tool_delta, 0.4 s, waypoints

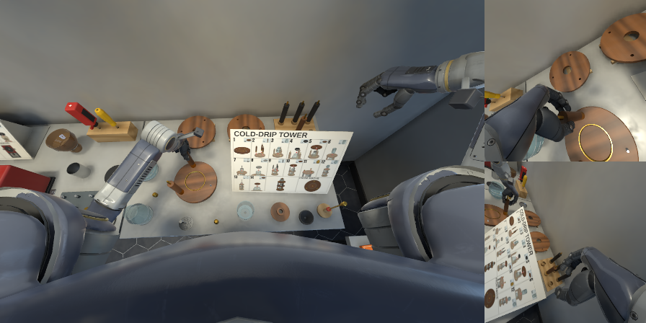R 349 374 327, -3 100 4, -68 -5 74, 33, tips 15 23 125, 24 71 125, 6 71 125, -10 40 66, -22 39 59. L -225 634 311, 7 97 -25, 26 -26 -93, 20, tips 17 -30 124, 23 -65 125, 6 -65 125, -10 -40 63, -21 -39 57. Base. Head -3 66. Camera 767, 0 91 41, 100 0 0

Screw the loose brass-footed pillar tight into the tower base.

R500500500500500500501t500499500m500500500r500500499l500500500 L500500499500473602485t499489497i500505499m501507498r500500496l500499496 B500500500
